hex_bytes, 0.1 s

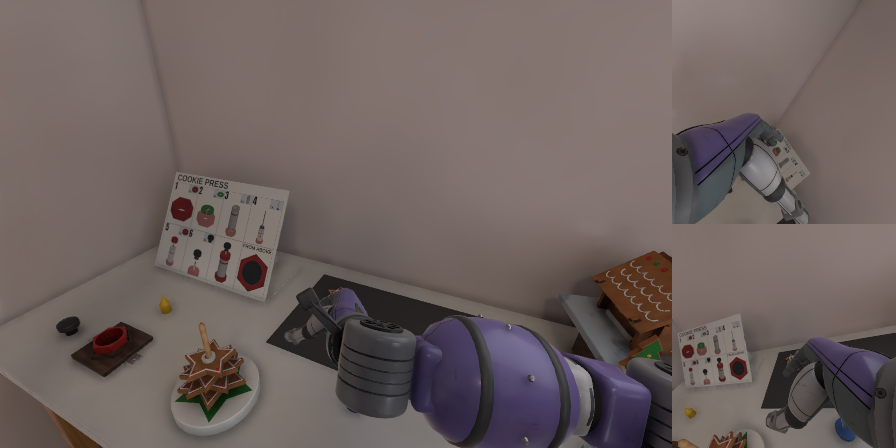R -46 354 381, -67 62 41, 53 0 85, 38, tips 15 10 125, 15 83 125, 6 44 74, -10 40 66. L -314 -46 258, 64 40 65, 71 0 -70, 96, tips 15 12 123, 21 -106 124, 4 -106 125, -13 -107 122. Base. Camera 548, 0 44 90, 100 0 0

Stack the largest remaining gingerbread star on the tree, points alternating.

77289F72F7537F6871987800800800800800800800800800800800800800800800800800800000800800800800800800800800800800800800800800800
